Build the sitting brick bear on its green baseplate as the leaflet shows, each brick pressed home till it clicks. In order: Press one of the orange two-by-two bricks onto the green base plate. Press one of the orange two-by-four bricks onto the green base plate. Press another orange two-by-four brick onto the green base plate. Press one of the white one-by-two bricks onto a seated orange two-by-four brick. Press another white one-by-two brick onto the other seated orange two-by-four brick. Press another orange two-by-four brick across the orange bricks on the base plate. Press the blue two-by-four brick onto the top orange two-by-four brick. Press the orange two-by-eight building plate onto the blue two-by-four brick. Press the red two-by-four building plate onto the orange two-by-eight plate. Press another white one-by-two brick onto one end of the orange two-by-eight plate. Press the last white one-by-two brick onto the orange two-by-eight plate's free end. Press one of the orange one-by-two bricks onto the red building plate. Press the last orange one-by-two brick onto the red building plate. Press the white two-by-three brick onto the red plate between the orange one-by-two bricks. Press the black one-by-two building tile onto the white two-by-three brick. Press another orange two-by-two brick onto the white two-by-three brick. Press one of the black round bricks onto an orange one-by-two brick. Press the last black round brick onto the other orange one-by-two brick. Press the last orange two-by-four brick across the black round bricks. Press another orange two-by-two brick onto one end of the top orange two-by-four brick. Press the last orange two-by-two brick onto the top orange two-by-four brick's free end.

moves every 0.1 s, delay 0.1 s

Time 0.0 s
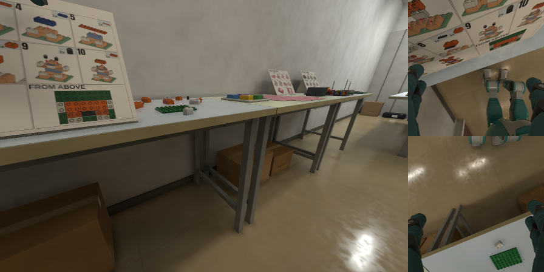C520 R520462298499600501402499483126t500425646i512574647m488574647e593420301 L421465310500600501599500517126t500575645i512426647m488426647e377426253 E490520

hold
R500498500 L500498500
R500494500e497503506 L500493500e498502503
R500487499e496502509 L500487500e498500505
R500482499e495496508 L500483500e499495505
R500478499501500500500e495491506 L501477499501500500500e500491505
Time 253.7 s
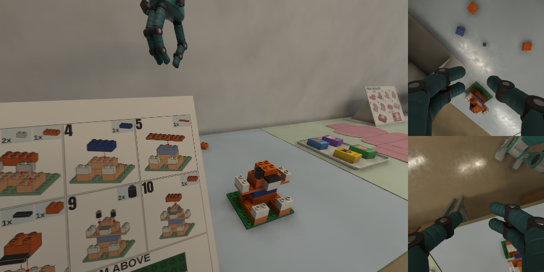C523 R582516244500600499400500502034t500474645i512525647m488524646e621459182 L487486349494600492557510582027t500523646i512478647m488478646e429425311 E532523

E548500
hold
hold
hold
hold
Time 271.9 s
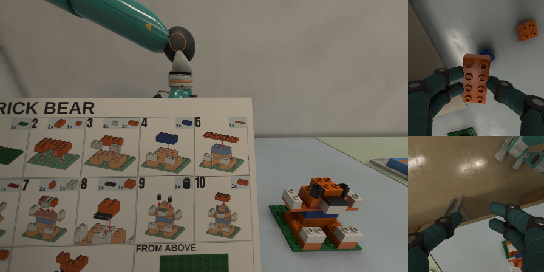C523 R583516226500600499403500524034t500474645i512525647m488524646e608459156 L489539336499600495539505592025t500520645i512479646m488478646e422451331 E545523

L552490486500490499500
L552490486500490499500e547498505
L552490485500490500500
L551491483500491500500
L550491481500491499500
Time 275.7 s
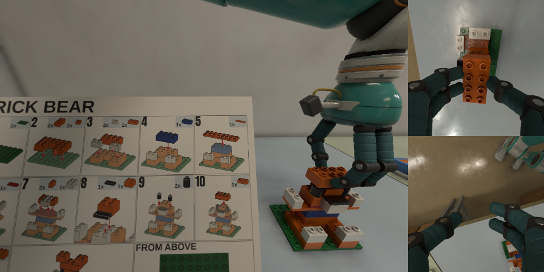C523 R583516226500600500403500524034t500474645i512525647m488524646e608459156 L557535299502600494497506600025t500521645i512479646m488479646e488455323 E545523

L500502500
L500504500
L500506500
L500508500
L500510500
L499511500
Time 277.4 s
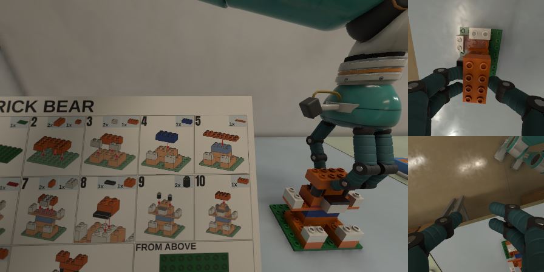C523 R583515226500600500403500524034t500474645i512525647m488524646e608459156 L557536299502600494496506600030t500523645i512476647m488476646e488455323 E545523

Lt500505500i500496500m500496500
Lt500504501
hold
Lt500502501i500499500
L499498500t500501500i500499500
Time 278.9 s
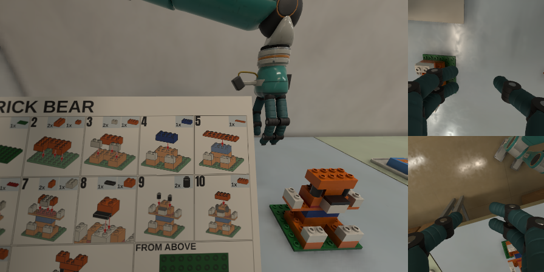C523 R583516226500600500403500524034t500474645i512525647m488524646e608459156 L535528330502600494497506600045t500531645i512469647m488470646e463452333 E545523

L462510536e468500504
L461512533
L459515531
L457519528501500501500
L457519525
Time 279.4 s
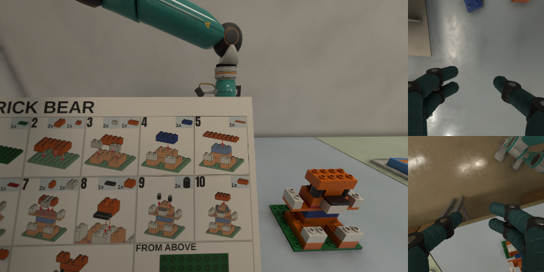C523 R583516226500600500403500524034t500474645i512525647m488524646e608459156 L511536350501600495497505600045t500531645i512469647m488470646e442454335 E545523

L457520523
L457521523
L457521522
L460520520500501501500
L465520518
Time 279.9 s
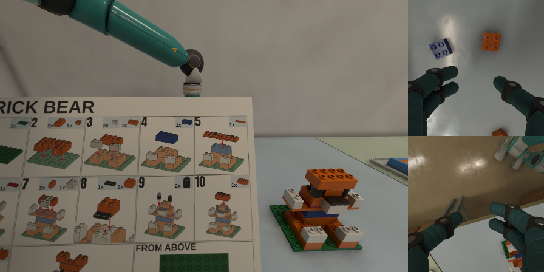C523 R583516226500600500403500524034t500474645i512525647m488524646e608459156 L490546361500600496498504600045t500531645i512469647m488470646e430457334 E545523

L476521512501500500500e492504499
L487520506
L495512503
hold
hold
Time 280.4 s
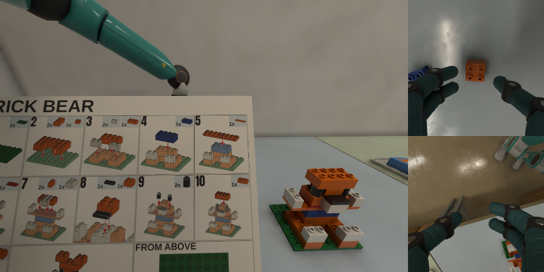C523 R583515226500600500403500524034t500474645i512525647m488524646e608459156 L481555366500600497498503600045t500531645i512469647m488470646e425460333 E545523

hold
L502511498500501500500
L503521498
L502522499
L501517500
L500510500
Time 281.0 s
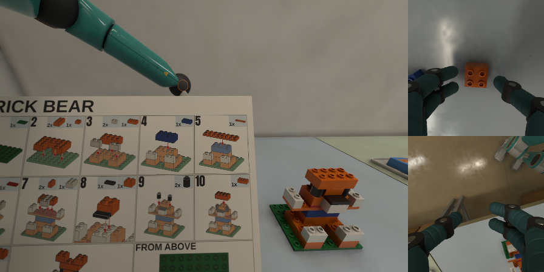C523 R583516226500600499403500524034t500474645i512525647m488524646e608459156 L482563365500600496499504600045t500531645i512469647m488470646e428464334 E545523

hold
hold
Lt500496500i500504500m500504500
Lt500488500i500512500m500512500
Lt500488500i500512500m500512500
Lm500508500
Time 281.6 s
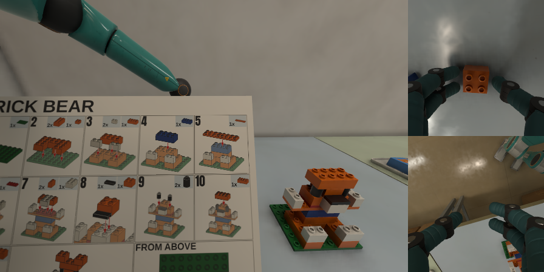C523 R583516226500600500403500524034t500474645i512525647m488524646e608459156 L482564365500600497499503600036t500527646i512473647m488474647e429465334 E545523

Lt500491497i500506498m500506498
Lt500478490i500516493m500516493
Lt500468482i500525489m500525489
Lt500468483i500525489m500525489
Lt500468483i500527489m500527489
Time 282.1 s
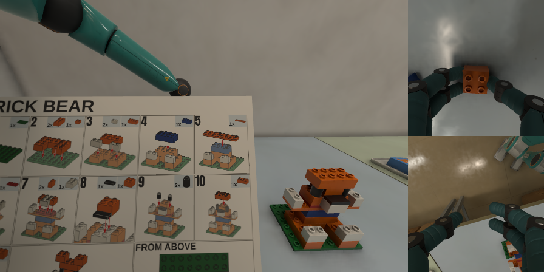C523 R583516226500600500403500524034t500474645i512525647m488524646e608459156 L482564365500600497499503600025t500520645i512478646m488478646e429465334 E545523

hold
hold
L502485499
L506471496
L518465490
L530468483
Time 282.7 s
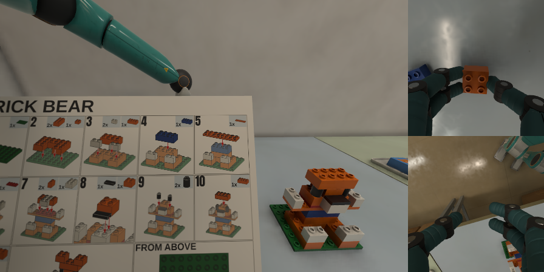C523 R583515226500600500403500524034t500474645i512525647m488524646e608459156 L485554363500600497499503600025t500520645i512478646m488478646e427460334 E545523

L538470480
L539472479e522488502
L539471478499500500500
L539471477
L539474475
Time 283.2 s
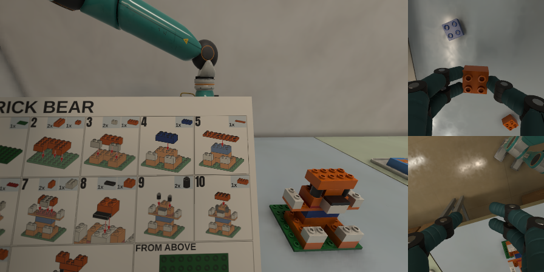C523 R583516226500600499403500524034t500474645i512525647m488524646e608459156 L506538352500600496499504600025t500520645i512478646m488478646e438454335 E545523

L539475474499500500500
L537478471
L537481468
L535485465e530491496
L534488462
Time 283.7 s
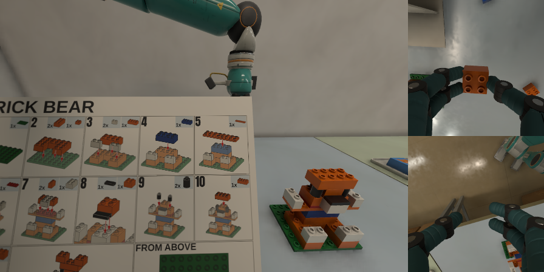C523 R583516226500600499403500524034t500474645i512525647m488524646e608459156 L526527335500600496499504600025t500520645i512478646m488478646e454450334 E545523

L532492459
L530496457
L529498456499500499500
L527499456
L524500459
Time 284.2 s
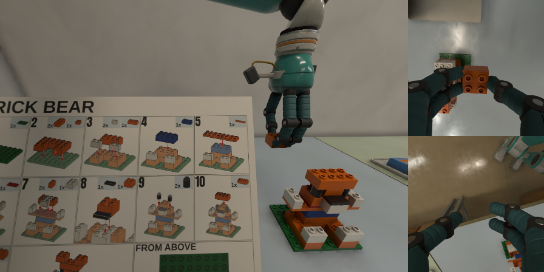C523 R583516226500600499403500524034t500474645i512525647m488524646e608459156 L542525311500600495499505600025t500520645i512478646m488478646e471449330 E545523

L522501464
L516507474e522500491
L509512484
L504510493
L501503499
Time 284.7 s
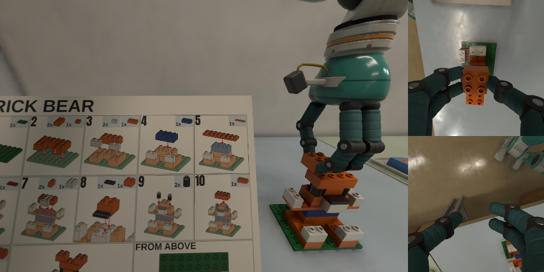C523 R583515226500600500403500524034t500474645i512525647m488524646e608459156 L550528299500600495499505600025t500520645i512478646m488478646e481449326 E545523

hold
hold
L500502500500499500500
L500503501
L500505501
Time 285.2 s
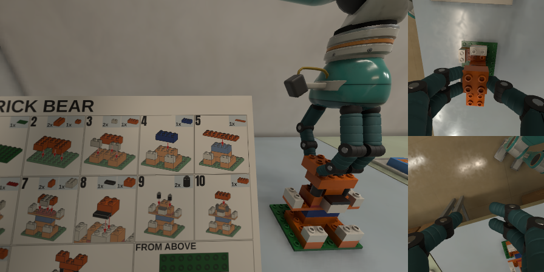C523 R583515226500600500403500524034t500474645i512525647m488524646e608459156 L550529299501600495498505600025t500520645i512478646m488478646e481450326 E545523

L500505501
L500504500
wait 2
L500500500
L500499500
L500499500501500500500
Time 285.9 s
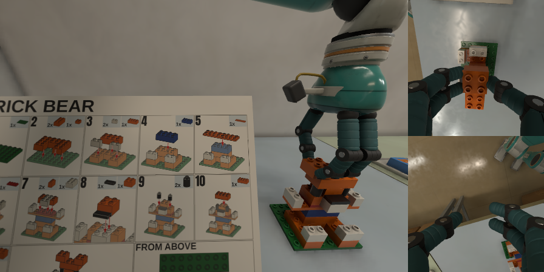C523 R583516226500600499403500524034t500474645i512525647m488524646e608459156 L550530299501600495498505600025t500520645i512478646m488478646e481450326 E545523

hold
L501501499
L501502500
L500502500
hold
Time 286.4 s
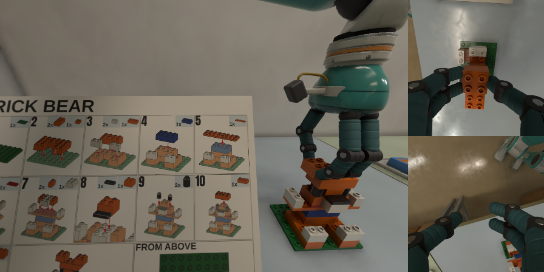C523 R583515226500600500403500524034t500474645i512525647m488524646e608459156 L550530299501600496498504600025t500520645i512478646m488478646e482450326 E545523

hold
L500503500
L500505500
L500507500
L500507500
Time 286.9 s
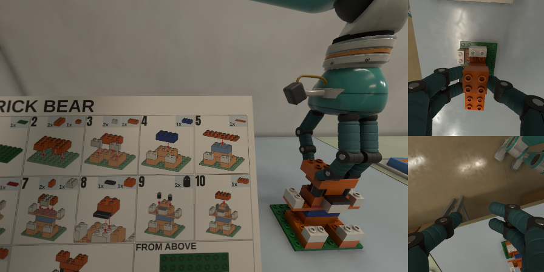C523 R583516226500600500403500524034t500474645i512525647m488524646e608459156 L550531299501600496498504600025t500520645i512478646m488478646e482451326 E545523

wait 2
L500503500
L500501500t500476489i500521492m500521492
L500501500t500491497i500508498m500508498
Lt500501500i500499500m500499500
Lt500502500i500498500m500498500
Lt500502500i500497500m500497500
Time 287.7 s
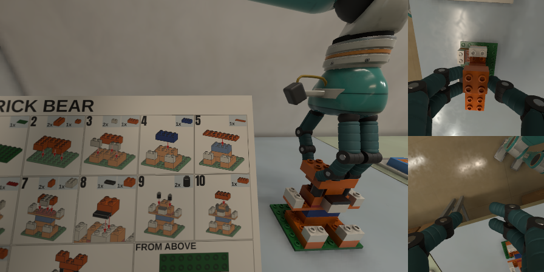C523 R583515226500600500403500524034t500474645i512525647m488524646e608459156 L550531299501600496498504600028t500523645i512477647m488477646e482451326 E545523

Lt500503500i500496500m500496500
Lt500506500i500495500m500495500
Li500497500m500497500
hold
hold
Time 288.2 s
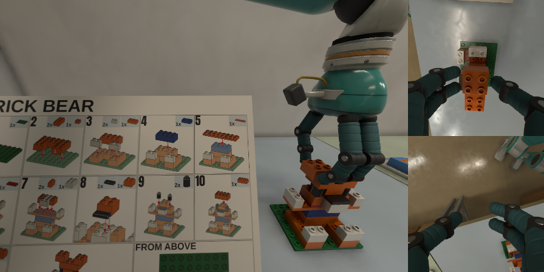C523 R583515226500600500403500524034t500474645i512525647m488524646e608459156 L550531299501600496498504600039t500528645i512472647m488472647e482451326 E545523

L500498501
L499486503
L496475509t500502500i500498500m500498500
L490479524500502500500
L483492540500504501500m500498500
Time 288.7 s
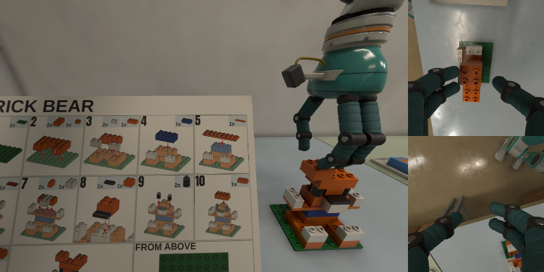C523 R583515226500600500403500524034t500474645i512525647m488524646e608459156 L549524302501600496498504600042t500530645i512471647m488471647e480448326 E545523

L481499549500505500500
L480500550500506500500
L480500549500507500500
L480500549500507500500
L480500549501507500500
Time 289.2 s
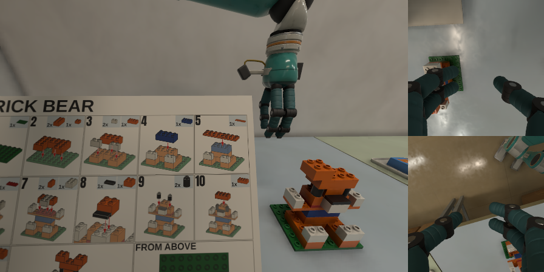C523 R583515226500600500403500524034t500474645i512525647m488524646e608459156 L537523331500600495511504599044t500531645i512470647m488470647e463450332 E545523

L480501548501508501500
L479504547500508501500e488503502
L476508545500508500500
L472515539501509500500
L467524534501509500500
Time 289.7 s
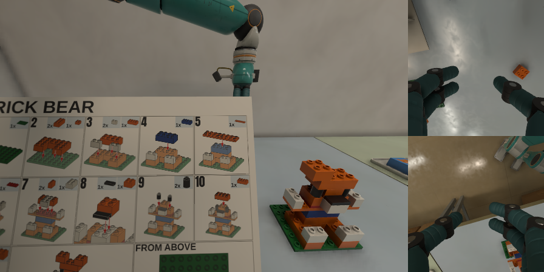C523 R583516226500600500403500524034t500474645i512525647m488524646e608459156 L524527356499600496526504597044t500531645i512470647m488470647e455454334 E545523

L465526532501508500500
L465526531501507500500
L466526530500508500500
L466525531500508500500
L466525531501507500500
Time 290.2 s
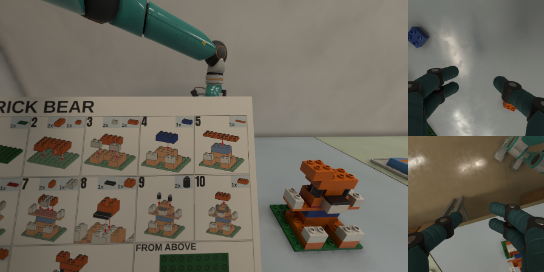C523 R583516226500600500403500524034t500474645i512525647m488524646e608459156 L505541373499600496540504592044t500531645i512470647m488470647e446462336 E545523

L467525530501506500500
L469524528500505500500
L472521525500504500500
L478517521501503500500
L483513516501502501500
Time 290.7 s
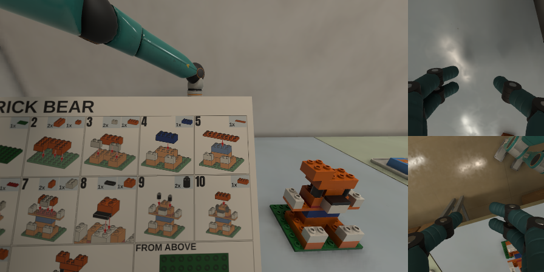C523 R583516226500600500403500524034t500474645i512525647m488524646e608459156 L489553387499600496548504588044t500531645i512470647m488470647e444470336 E545523

L491507508
hold
hold
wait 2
B502498495
B506494482
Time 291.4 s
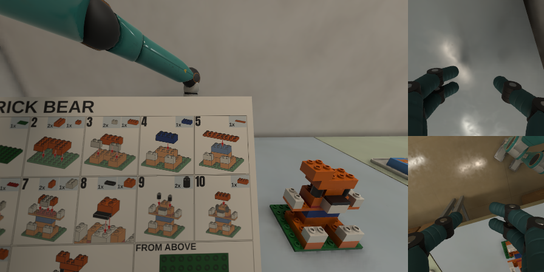C523 R583516226500600500403500524034t500474645i512525647m488524646e608459155 L487555389498600497549504587044t500531645i512470647m488470647e445472336 E545523

B511488464
B516483450
B519480443
L501500500500500500500 B518481443
B515484452
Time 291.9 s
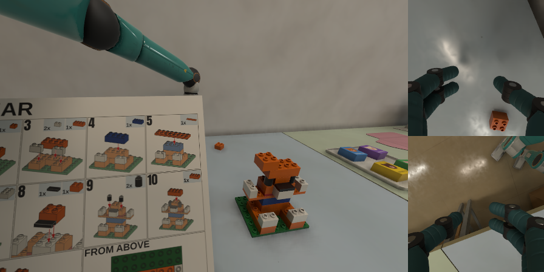C523 R583516226500600500403500524034t500474645i512525647m488524646e608459153 L487555389498600497549504587044t500531645i512470647m488470647e448472337 E545523

B510489467
hold
hold
hold
hold
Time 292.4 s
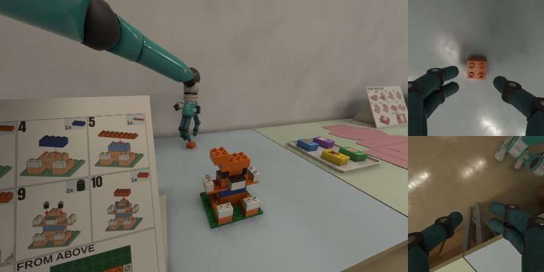C523 R583516226500600500403500524034t500474645i512525647m488524646e608459156 L487555390498600497549504587044t500531645i512470647m488470647e444472336 E545523

hold
hold
hold
hold
hold
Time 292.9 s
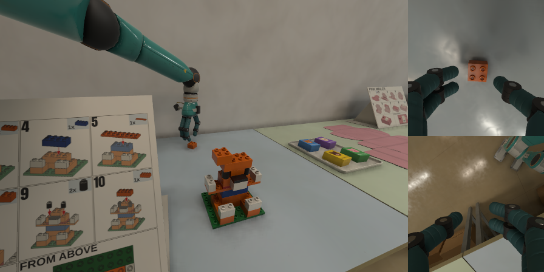C523 R583516226500600500403500524034t500474645i512525647m488524646e608459156 L487555389498600497549504587044t500531645i512470647m488470647e444472336 E545523

hold
L502510500
L503520499
L502523499500499500500
L501517500
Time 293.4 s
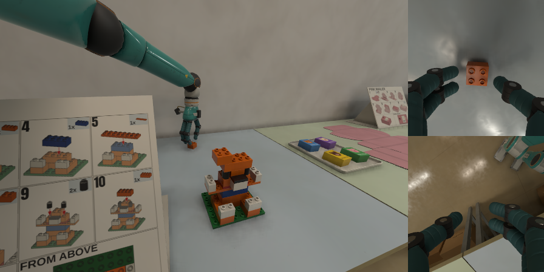C523 R583516226500600499403500524034t500474645i512525647m488524646e608459156 L488562389498600497548504588044t500531645i512470647m488470647e447476336 E545523

L500509500
L500503500
hold
Lt500497501i500504500m500504500
Lt500489501i500512500m500512500
Lt500488500i500512500m500512500
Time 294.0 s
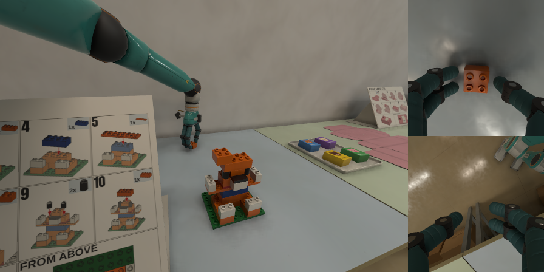C523 R583516226500600500403500524034t500474645i512525647m488524646e608459156 L488564389498600497548504588040t500530646i512472647m488472647e447478336 E545523

L500500500i500508500m500508500
Lt500490497i500507498m500507498
Lt500478490i500517493m500516493
Lt500467482i500526488m500525488
Lt500467482m500525489
Lt500467482i500527488m500527489
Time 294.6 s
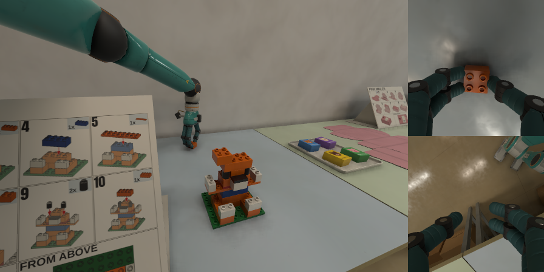C523 R583516226500600500403500524034t500474645i512525647m488524646e608459156 L488564389498600497548504588025t500521645i512479646m488479646e447478336 E545523

hold
Lt500468483
hold
hold
L501486498500501500500
L503473494
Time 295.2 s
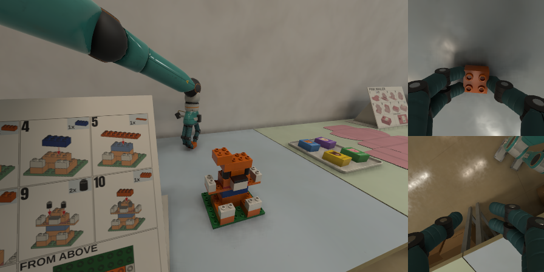C523 R583516226500600499403500524034t500474645i512525647m488524646e608459156 L488564389498600497548504588025t500521645i512479647m488479646e447478336 E545523

L510470481500504500500
L517476467500508500500
L520480460500510500500
L521482458500512501500
L522482457499513501500
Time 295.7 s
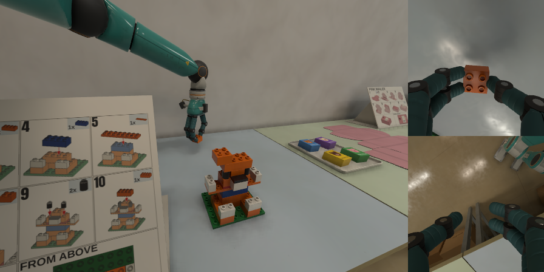C523 R583516226500600499403500524034t500474645i512525647m488524646e608459156 L497549372497600498561503579025t500521645i512479646m488479646e439464336 E545523

L522482458499514500500
L521482458499515500500
L521482458500515501500e507486499
L522482457500516501500
L522482458500516501500
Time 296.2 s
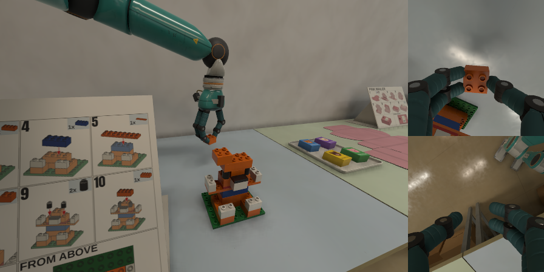C523 R583516226500600499403500524034t500474645i512525647m488524646e608459156 L508539349496600500581503559025t500521645i512479646m488479646e441457335 E545523

L522482458499515500500
L521482458499514500500
L521482458500513500500
L521482458500512500500
L520484462500510501500e524490496
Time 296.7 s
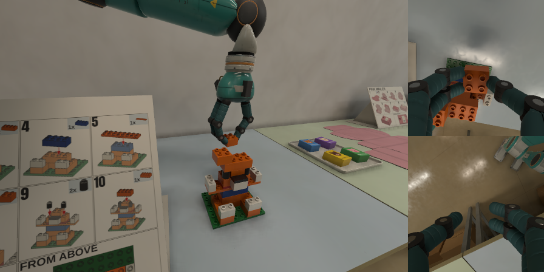C523 R583516226500600499403500524034t500474645i512525647m488524646e608459156 L520529326496600502593503536025t500521645i512479646m488479646e450453335 E545523

L517487467500508501500
L513497475500505500500
L508507484499503500500
L503506493
L501502498
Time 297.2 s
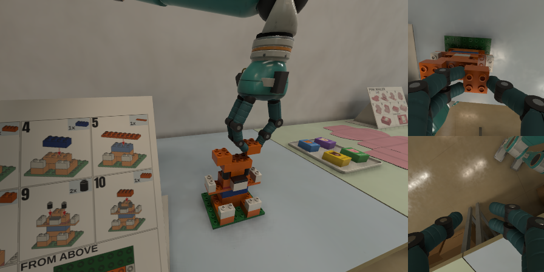C523 R583516226500600499403500524034t500474645i512525647m488524646e608459156 L526528314495600502596504528025t500521645i512479646m488479646e459452333 E545523

hold
L500500500
hold
L500502501499500500500
L500504502498500500500
L500505502
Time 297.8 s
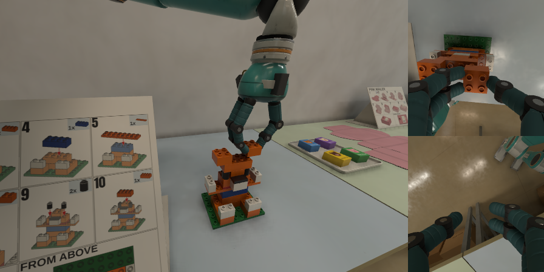C523 R583516226500600500403500524034t500474645i512525647m488524646e608459156 L526529314495600500596505528025t500521645i512479646m488479646e458453334 E545523

L500505501
L500504500
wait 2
L500500500
L500499499
hold
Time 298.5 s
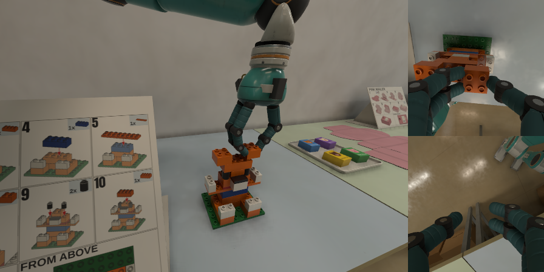C523 R583516226500600499403500524034t500474645i512525647m488524646e608459156 L526530315495600500596505528025t500521645i512479646m488479646e459453334 E545523

L499499500500501500500
L499501500
L500502500
L500502500
hold
